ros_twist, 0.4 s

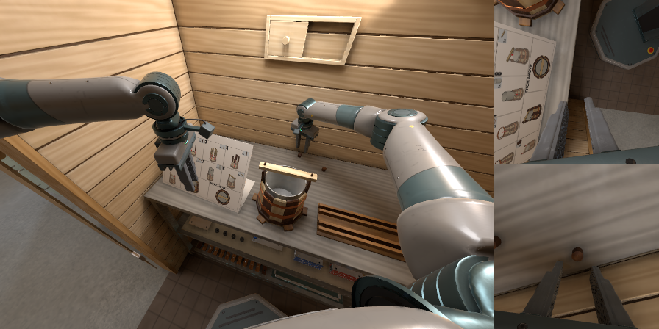R 761 -492 924, 11 -21 -97, 88 48 0, 42. L 479 66 1122, 0 0 -100, -96 28 0, 26. Base. Camera 136 -21 1509, 69 -17 -71, -24 -97 0

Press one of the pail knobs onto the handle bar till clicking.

right_twist: {linear: {x: -0.002, y: -0.002, z: -0.054}, angular: {x: 0.00, y: 0.00, z: 0.00}}
right_gripper: {position: 0.042}
left_twist: {linear: {x: 0.000, y: 0.000, z: 0.000}, angular: {x: 0.00, y: 0.00, z: 0.00}}
left_gripper: {position: 0.026}
cmd_vel: {linear: {x: 0.000, y: 0.000}, angular: {z: 0.000}}
